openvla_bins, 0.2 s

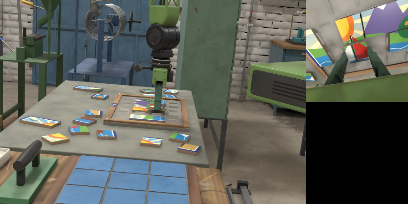R 16 16 1511, -8 97 23, 4 -23 97, 54. Base. Camera 391, 8 -97 -24

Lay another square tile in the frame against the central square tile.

127 134 129 128 128 128 105 128 128 128
